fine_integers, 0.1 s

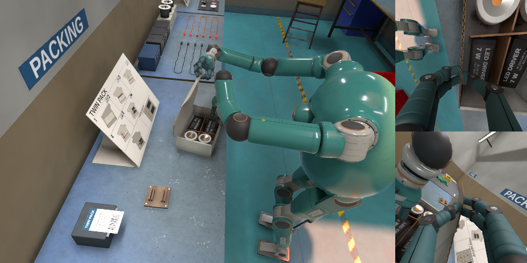R 612 -73 265, -2 100 3, 69 0 72, 0, tips 0 -8 145, 12 9 148, -12 4 145. L 487 -22 70, -6 0 -100, 100 2 -6, 0, tips 0 7 145, 12 -7 146, -12 -7 146. Base. Camera 355 892 901, 18 -69 -70, -95 -30 5
61163,-7308,26472,-6826,-17463,-17759,0,0,-754,14519,1152,938,14764,-1151,410,14539,48685,-2172,7046,-21705,-22080,688,0,0,697,14458,1151,-693,14592,-1152,-685,14643,0,0,0

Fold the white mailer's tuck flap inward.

60288,-7447,25456,-4651,-19152,-19446,0,0,1686,13013,1151,-1759,13265,-1152,-994,13738,48689,-2169,7067,-21700,-22071,674,0,0,-1706,13004,1152,1113,13611,-1152,1306,13594,8,2,-1
